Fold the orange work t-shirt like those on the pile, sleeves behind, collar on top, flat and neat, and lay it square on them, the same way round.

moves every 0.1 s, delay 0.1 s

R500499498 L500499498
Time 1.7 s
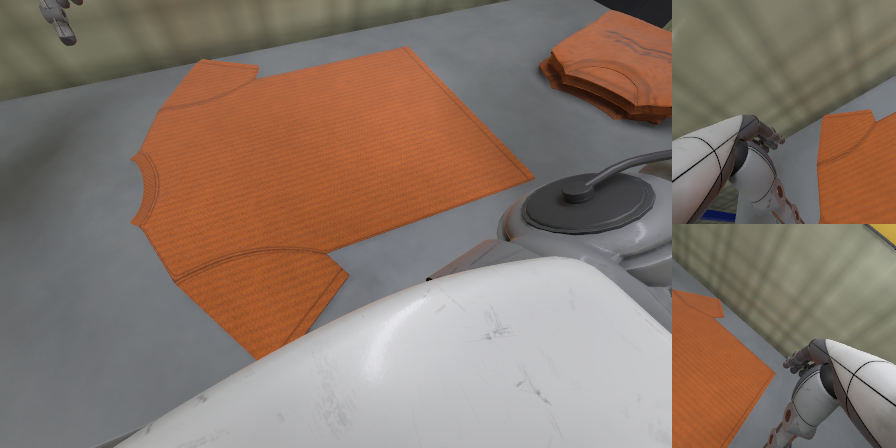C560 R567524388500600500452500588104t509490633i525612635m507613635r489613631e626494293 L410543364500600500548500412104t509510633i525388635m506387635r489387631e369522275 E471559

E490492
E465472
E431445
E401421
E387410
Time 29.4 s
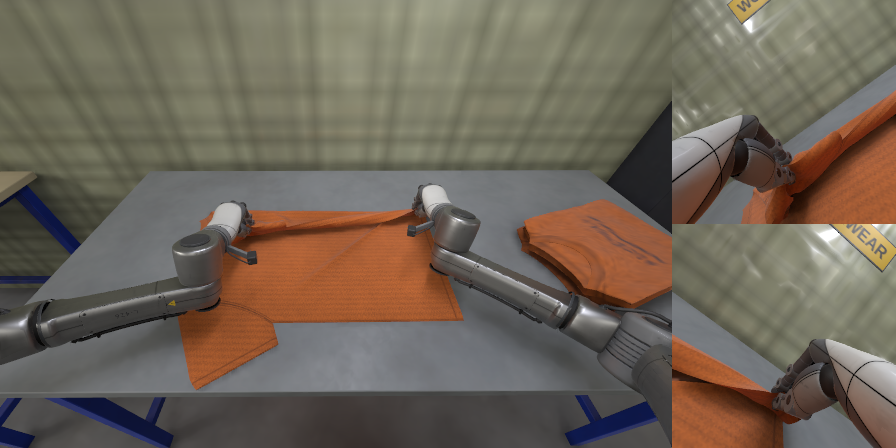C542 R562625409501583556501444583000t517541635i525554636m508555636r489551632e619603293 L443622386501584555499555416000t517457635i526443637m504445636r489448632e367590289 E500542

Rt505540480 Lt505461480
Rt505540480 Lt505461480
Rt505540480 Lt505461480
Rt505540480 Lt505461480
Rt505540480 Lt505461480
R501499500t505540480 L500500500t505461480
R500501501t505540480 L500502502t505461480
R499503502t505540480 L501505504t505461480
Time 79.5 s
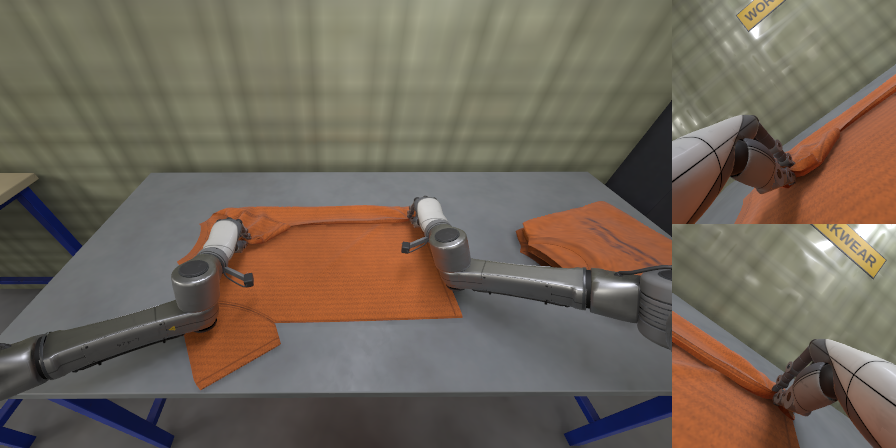C542 R559631406500579562501438579000t518546634i526557636m503550635r489549631e625584301 L439629383500579561499561421000t517457635i526445636m504449635r489449631e367599280 E500542

R500500497499500500500t504535481 L500501496499500500500t505462481
R500501497498500500500t504535481e499496503 L500502495t505462481
R500500497t504535482 L499502495499500500500t505462481
R500500497499500500500t504535482 L499502495498500500500t505462481
R500500497499500500500t504535482 L500501495t505462481
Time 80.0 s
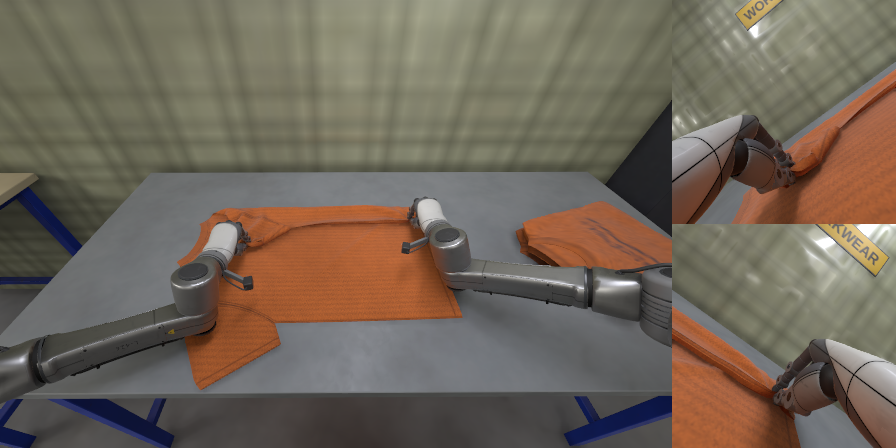C542 R559632405500580560501440580000t518546634i526557636m503550635r489549631e625583301 L439631381500580560499560420000t517457635i526445636m504449635r489449631e367599279 E500542

R500500498499500500500t504535481 L500501496t505462481
Rt504535481 Lt505462481
Rt504535481 L500499499t505462481
Rt504535482 Lt505462481
Rt504535482 Lt505462481
Rt504535482 Lt505462481
R500498498499500500500t503528486i496483492m503494496r500505501 L500499499499500500500t504469485i495517492m502507495r500497500
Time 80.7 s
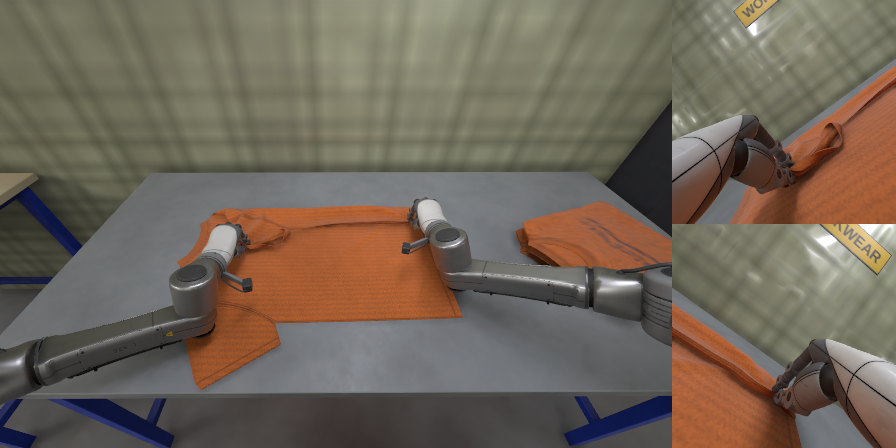C542 R559632405500581559501441581000t518546634i526557636m503550635r489549631e625583301 L439631380500581559499559419000t517457635i526445636m504449635r489449631e367599279 E500542

R500498498498500500500t500507495i498498497m503507499r500510501 L500499498497500500500t501489494i498501498m502494499r500490501
R500498498497500500500t497486499i499513499m503519500r500520501 L500498497497500500500t498511499i500484501m502481500r500478502
R500498498496500500500t497480500i499516500m501516500r500522501 L500498497497500500500t497516499i498482500m501484500r500483500
R500497498496500500500t496477501i499516499m501517500r500514500 L500498498496500500500t497520501i499482499m501483500r500491499
R500497498496500500500t498489501i500507500m501509500r500507500 L500498498496500500500t498510500i498492499m500492500r500495499
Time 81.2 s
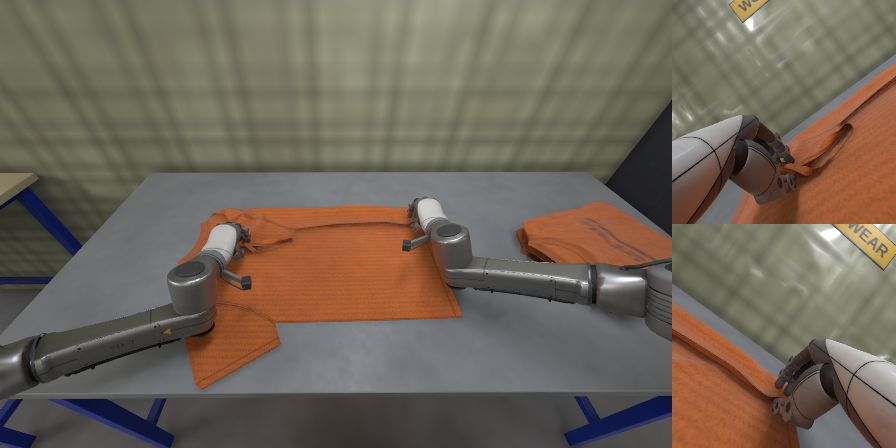C542 R559632404500584555501445584020t516533634i525570636m506567635r489571632e626581302 L439631379500583555499555417019t516467634i526431636m506432635r489430632e366597279 E500542

R500498497497500500500t500497500m500505500 L500498498496500500500
R500498497497500500500 L500498498497500500500t500499500i499501500
R501498498496500500500t500501500i500499500 L500498498497500500500
R500498498496500500500 L500499498496500500500e499492507
R500498498497500500500 L500498498496500500500
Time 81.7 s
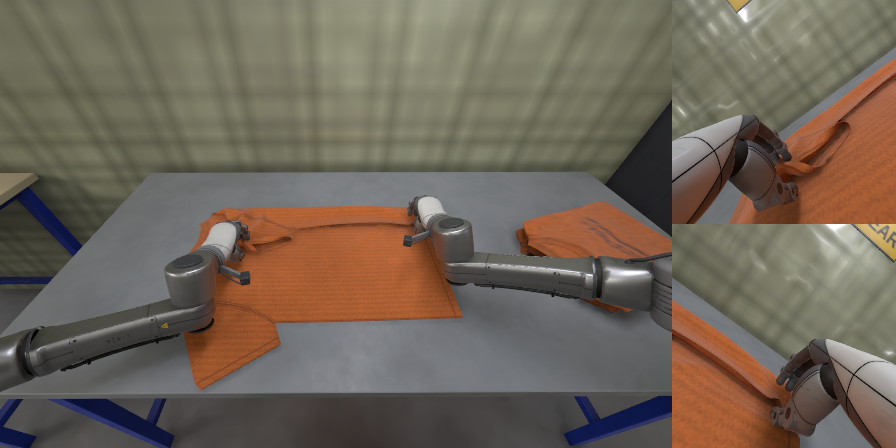C542 R559631403500587549501451587031t515527634i525574635m506574635r489574632e626578303 L439631378500587549499549413031t515473634i524426635m506426635r489426632e365595281 E500542

R500497498497500500500 L501498498497500500500
R500498498497500500500 L500498498498500500500
hold
L500499499
hold
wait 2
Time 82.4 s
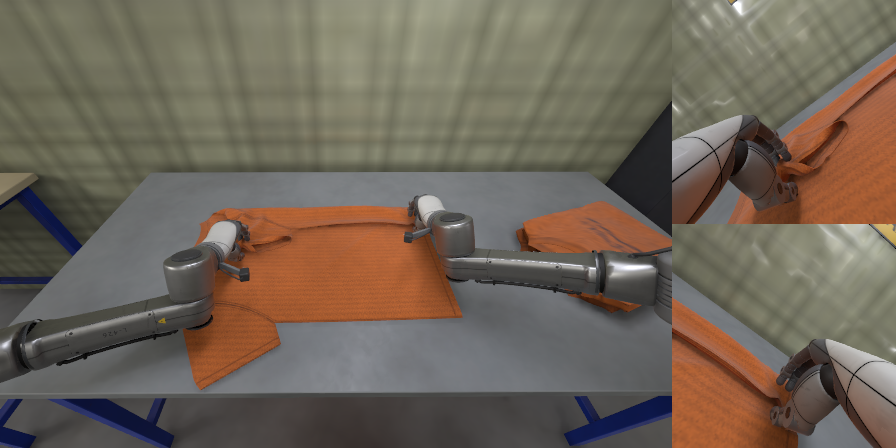C542 R559631403500589545501455589031t515527634i525574635m506574635r489574632e626575303 L439631378500589546499546411030t515472634i524426635m506426635r489426632e365592283 E500542

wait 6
R500497496499500500500 L500499495499500500500
R500496492498500500500 L500499490
R500494488496500500500 L500498485499500500500
R501493485495500500500e504488500 L500498483498500500500
R501492484495500499500e505485500 L500499483497500500500
R500492483494500499500e505484500 L500499484497500500500
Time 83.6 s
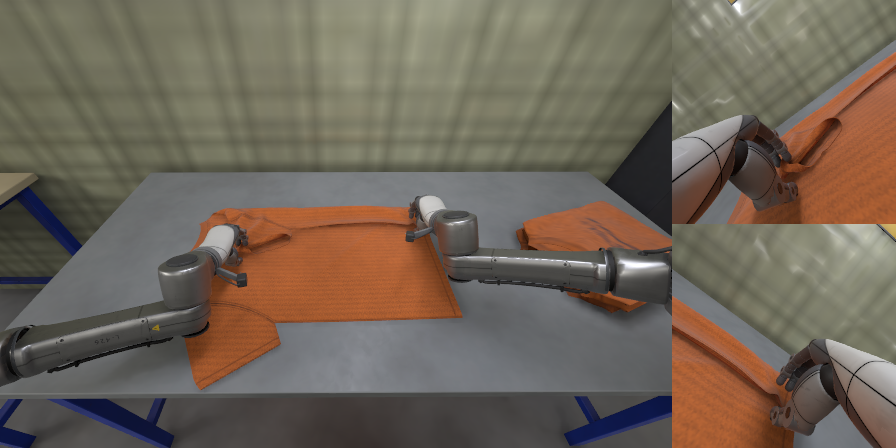C542 R559629398500591541501459591031t515527634i525574635m506574635r489575632e628572303 L439631373500590544499544410030t515472634i525426635m506426635r489426632e363591280 E500542

R500491484493500500500 L500497486496500500500
R500490484493500500500 L500495488495500501500
R500489485493500500500 L501493489495500500500
R500489486493500500500 L501492490495500500500
R500489487493500500500 L500492492496500500500
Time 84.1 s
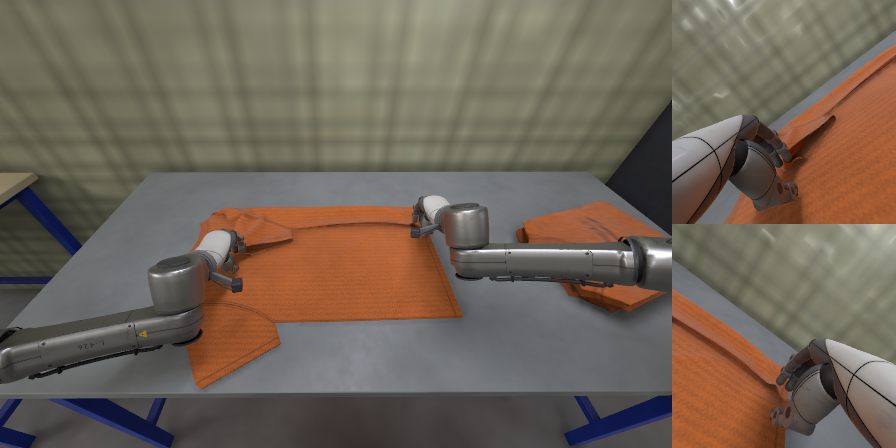C542 R559625390500595531501469595031t515527634i525574635m506574635r489575632e631564302 L439629366500593537499537407030t515472634i524426635m506426635r489426632e361588279 E500542

R500490488494500500500 L500492494496500500500
R500492490496500500500 L500493496497500500500
R500493493497500500500 L500494497498500500500
L500496498
hold
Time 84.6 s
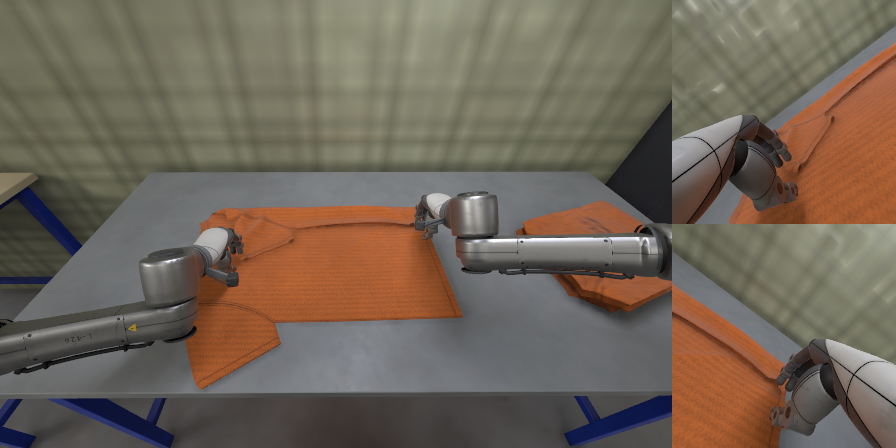C542 R559621384500598522501478598031t515527634i525574635m506574635r489575632e633558301 L439626363500595532499532405030t515472634i524426635m506426635r489426632e360584280 E500542

hold
hold
B497500500
B487500500
B473500500
B460500500
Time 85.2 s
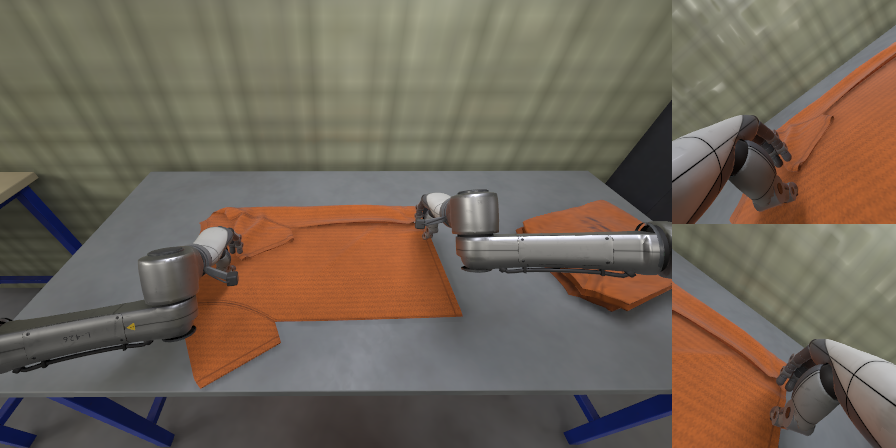C542 R559621383500598521501479598031t515527634i525574635m506574635r489575632e633557300 L439626362500595531499531405030t515472634i524426635m506426635r489426632e360584279 E500542

B449500500
B442500499
B438500499
B438500500
B440500500
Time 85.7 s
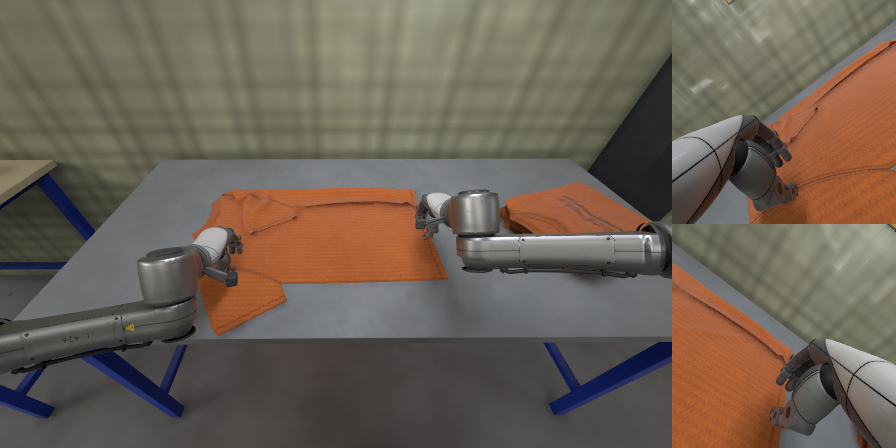C542 R559620384500598521501479598031t515527634i525574635m506574635r489575632e633557301 L439625363500595531499531405030t515472634i524426635m506426635r489426632e360584281 E500542

B447500500
B457500500
B470500500
B484500500
hold
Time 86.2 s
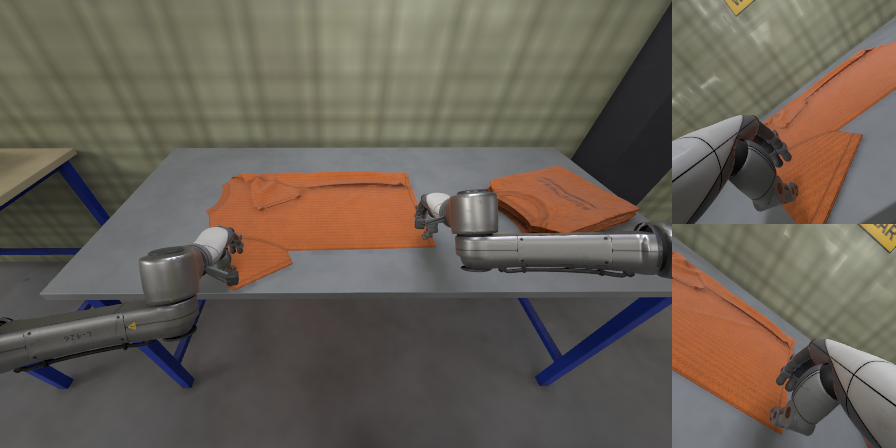C542 R559620385500598522501478598031t515527634i525574635m506574635r489575632e632558303 L439625364500595532499532405030t515472634i524426635m506426635r489426632e360585282 E500542

hold
hold
hold
hold
hold
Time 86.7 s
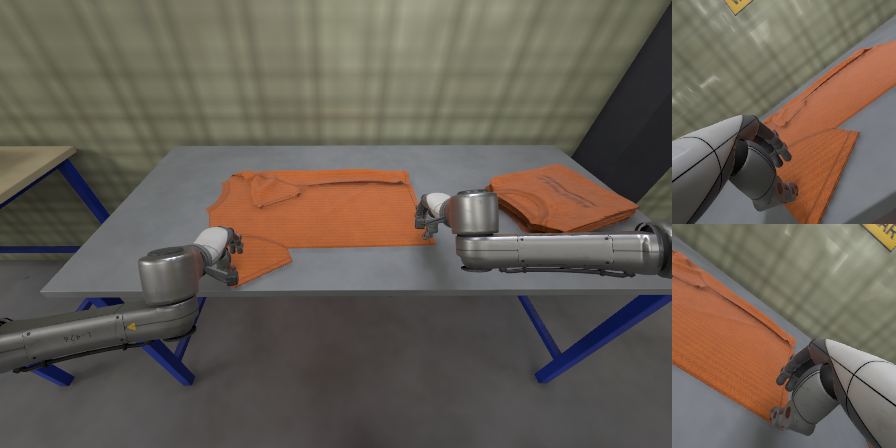C542 R559621384500598521501479598031t515527634i525574635m506574635r489575632e633558301 L439626363500595531499531405030t515472634i524426635m506426635r489426632e360584280 E500542

hold
hold
hold
hold
R501502500499500500500t500497500i500503500m500503500r500503500 L500500496498500500500t500503500i500498500m500498500r500497500
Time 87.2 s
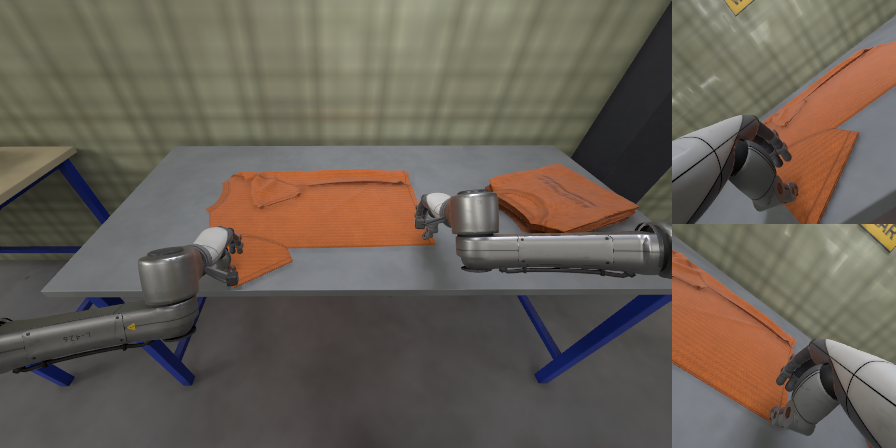C542 R559621384500598521501479598031t515527634i525574635m506574635r489575632e633558301 L439626363500595531499531405030t515472634i524426635m506426635r489426632e360584280 E500542

R502505501497500500500 L500502494495500500500
R502509502496500500500i500502500 L500504492493500500500m500498500
R502510503495500500500 L500505490491500500500
R503511503494500500500 L500505489490500500500
R504510503494500500500 L501504489491500500500
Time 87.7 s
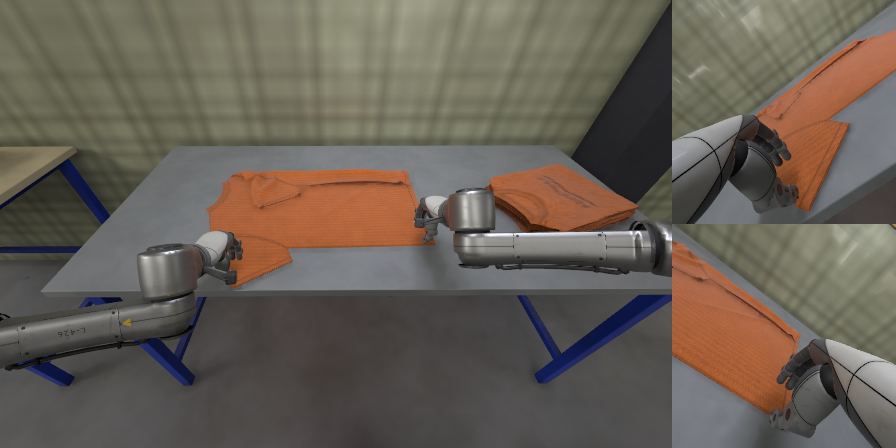C542 R560625385500599514501486599036t514525634i525577635m506577635r489577632e632558302 L439628359500598520499520402035t514475634i525424635m506424635r489423632e359582281 E500542

R503510502495500500500 L501504489491500500500
R502509502496500500500 L500504490492500500500
R502507501497500500500 L500502493494500500500
R501504501498500500500 L500501495496500500500
R501502500 L500500497
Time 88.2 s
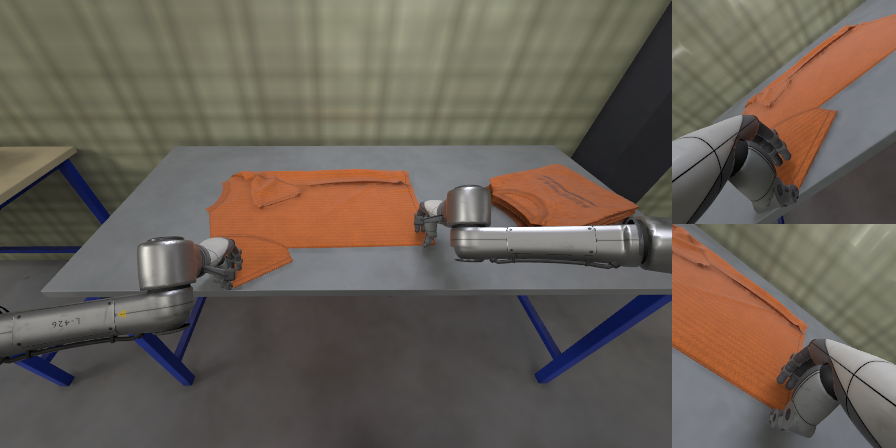C542 R561630386500600506501494600036t514525634i525577635m506577635r489577632e630558304 L439630354500600507499507400035t514475634i525424635m506424635r489423632e359580283 E500542

L500500498499500500500
hold
L500499499
hold
R500501499 L500501499
R500503500 L500503499
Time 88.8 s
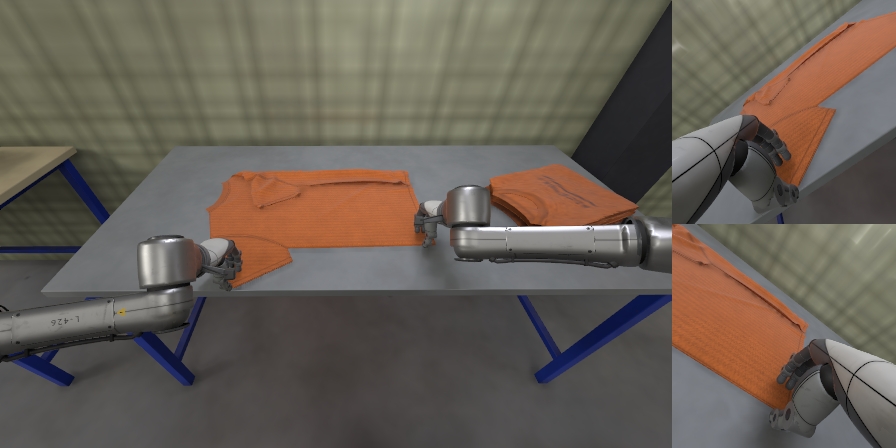C542 R561631386500600506501494600036t514525634i525577635m506577635r489577632e630558304 L439631353500600505499505400035t514475634i525424635m506424635r489423632e359579283 E500542

R501505500 L500505498
R501505500 L500506498
R501505500 L500506498
R501505500 L499505498
R501504500 L499504498
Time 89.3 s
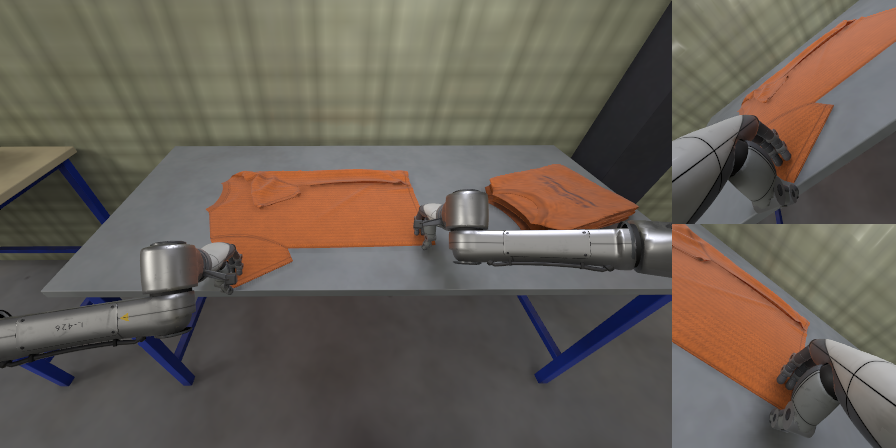C542 R561634387500600506501494600036t514525634i525577635m506577635r489577632e629560304 L439634353500600505499505400035t514475634i525424635m506424635r489423632e359581282 E500542

R500503499
L501501499
hold
L500500499
hold
Rt500501500i500499500m500499500r500497500 Lt500498500i500501500m500501500r500503500
R500501500499500500500t501504500i500495500m500496500r500494500 L500499500t501495500i500505500m500505500r500506500
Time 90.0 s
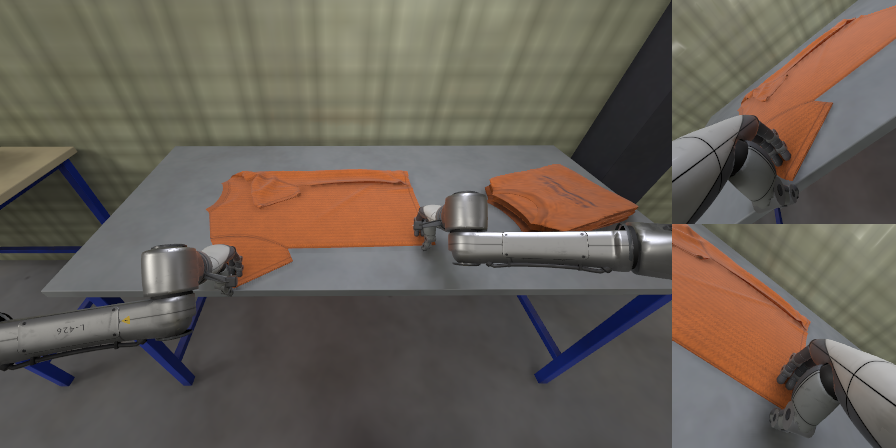C542 R562635387500600506501494600036t514525634i525577635m506577635r489577632e629561305 L438635353500600506499506400035t514475634i525424635m506424635r489423632e359582282 E500542

R500500501 L500499501
R500500502i500495500m500496500r500494500 L500500502t501496500i500505500m500505500r500506500
R500500502t500503500i500495500m500496500r500494500 L501500502499500500500t501497500i500505500m500505500r500506500
R500500502t500503500i500495500m500496500r500494500e497497504 L501499502t500497500i500505500m500505500r500506500
R500500502t501503500i500495500m500496500r500494499e497498504 L500499502t501497500i500505500m500505500r500506500e501497504
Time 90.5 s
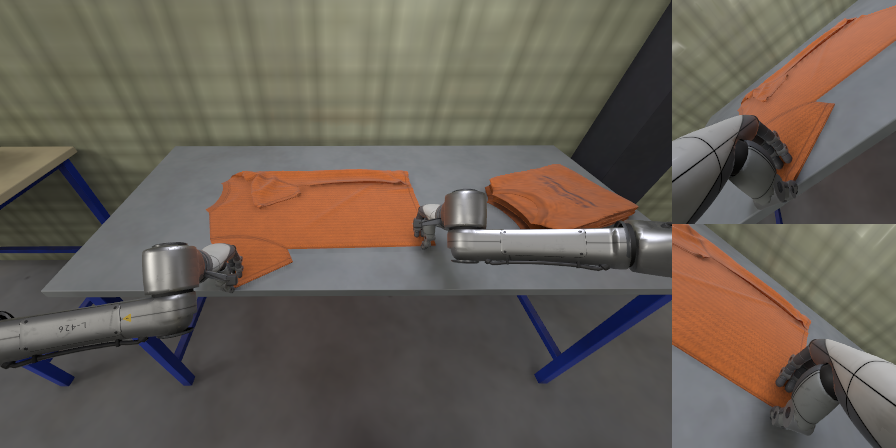C542 R562635388500600504501496600027t515528634i525571635m506572635r489569632e629561305 L439635354500600505499505400024t515470634i525430635m506430635r489431632e360582282 E500542

R500500503t501504500i500495500m500496500r500494499 L500500502t501497500i500505500m500505500r500506500e501497504
R500500502t501504500i500495500m500496500r500494500 L500500502t501496500i500505500m500505500r500506499
R501500502t501504500i500495500m500496500 L500500502i500505500m500505500r500506499
R501500502499500500500t501504500i500495500m500496500r500495500 L500500502t501496500i500505500m500505500r500506500
R500500502t501504500i500495500m500496500r500494500 L500500502499500500500t501496500i500505500m500505500
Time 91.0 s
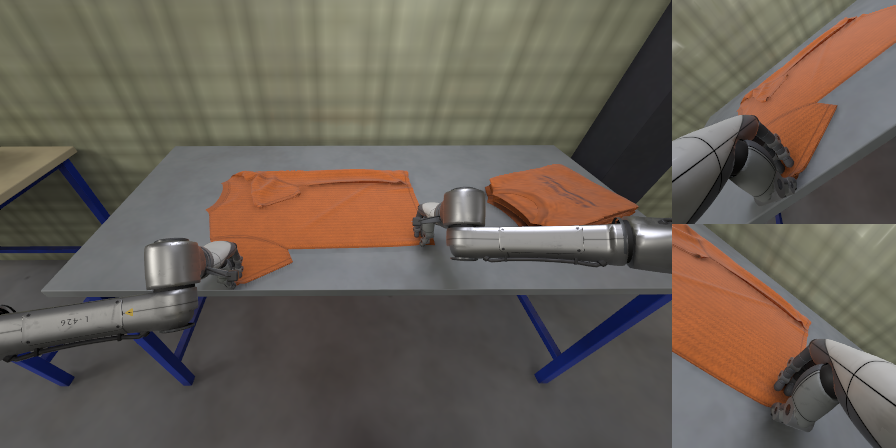C542 R562634390500600505501495600015t516533634i525563635m506565635r489560632e628560306 L439635355500600505499505400012t516465634i525437636m506437635r489440631e360580284 E500542

R500500502t501504501i500495500m500496501r500494500 L500500502t501496500i500505500m500505500r500505500
Rt501504501i500495500m500496501r500495500 L500500502t501496500i500506500m500505500r500505500
R501500501t501505500i500495499m500496500r500496500 L500500502t501496501i500506500m500505500
R500501501t501507500i500494499m500495500 Lt501496501i500506499m500505500
Rt501507500m500495500 Lt501495500m500505500
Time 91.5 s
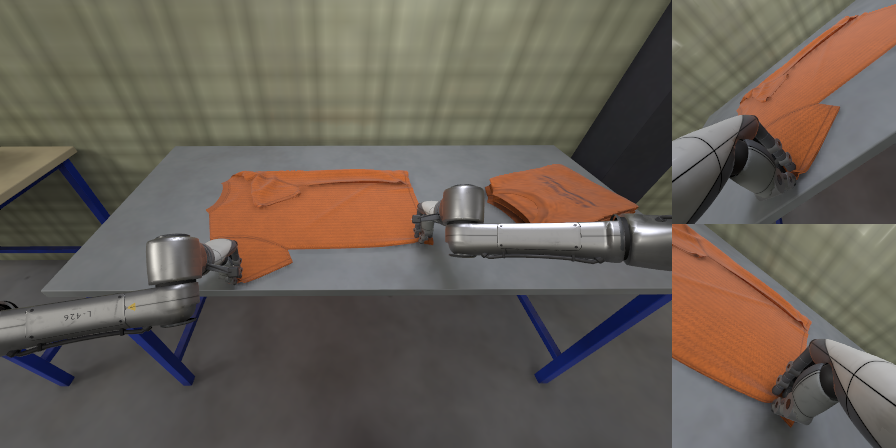C542 R562634391500600504501496600003t516538635i525556636m506559636r489553632e627560307 L438634357500600504499504400000t517460634i525445636m506444636r489448632e360580285 E500542

Rt501507499m500495500 Lt501492499
R501501499t501503499m500494500 Lt502491499
Rt502513497i498494498m500497499 Lt502483495i498508497m500504498
Rt503526491i496487495m500495497 Lt504471487i495516493m499508495
Rt505538483i494481491m499492494 Lt505461480i493523489m499511494
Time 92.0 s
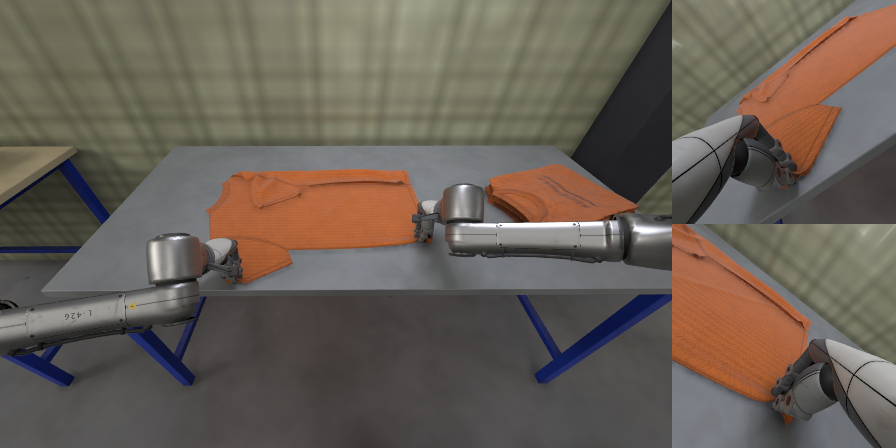C542 R562634391500600504501496600000t517540636i526554636m506553636r489551632e627560307 L438634357500600504499504400000t517457636i526445636m506449636r489449632e360580285 E500542

R500499500t505540480i493478489m499491494 L501496501t505463481
R500495501499500500500t505539480 L500489503499500500500t505464482
R500491503t505538481 L500480506t504470483
R500487504499500500500t503529484m500497499 L500474508499500500500t503473484m500501499
R500486504498500500500t503528484 L501470510498500500500t503473484
